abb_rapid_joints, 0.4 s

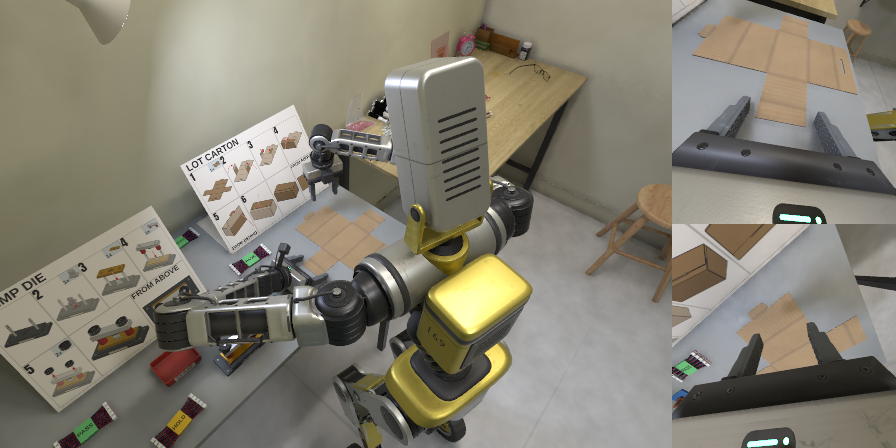R joints 77 10 -73 61 -109 97 58, 545 -53 98, 0 0 -100, -17 -99 0, 62. L joints 81 59 -125 112 -2 12 -119, 376 102 15, 21 -83 -52, -97 -24 0, 90. Torso joints 363. Base. Camera -273 435 991, 57 -37 -74, -56 -83 -1
T_ROB_R: MoveAbsJ [77.3,9.7,-72.5,61.0,-108.5,97.1,58.0], vmax, fine, tool0;
T_ROB_R: g_MoveTo 62.0;
T_ROB_L: MoveAbsJ [81.3,58.9,-125.0,112.3,-2.0,12.3,-119.4], vmax, fine, tool0;
T_ROB_L: g_MoveTo 89.8;
Set_torso [362.9];
Set_base [0.0,0.0,0.0];

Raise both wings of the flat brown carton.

T_ROB_R: MoveAbsJ [77.4,9.5,-72.5,60.6,-108.5,97.2,57.8], vmax, fine, tool0;
T_ROB_L: MoveAbsJ [81.1,58.2,-125.4,111.8,-2.1,11.8,-119.3], vmax, fine, tool0;
T_ROB_L: g_MoveTo 55.8;
